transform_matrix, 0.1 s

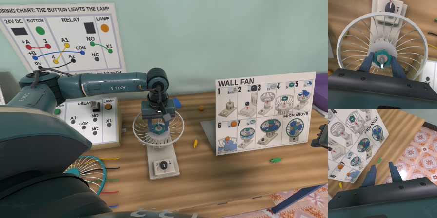R 519 -170 218, 61 -1 -79, -1 -100 0, 36. L 408 284 107, 1 1 -100, -65 76 0, 48. Base. Head 34 41. Camera 98 48 544, 62 43 -66, 57 -82 0
right matrix: 0.790 -0.013 0.613 0.519 -0.009 -1.000 -0.010 -0.170 0.613 0.003 -0.790 0.218; gripper: 0.036
left matrix: -0.762 -0.648 0.006 0.408 -0.648 0.762 0.005 0.284 -0.008 0.000 -1.000 0.107; gripper: 0.048
base: 0.000 0.000 0.000
head: 0.601 0.720

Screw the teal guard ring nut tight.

left matrix: -0.973 -0.230 0.001 0.410 -0.230 0.973 0.018 0.285 -0.005 0.017 -1.000 0.107; gripper: 0.038
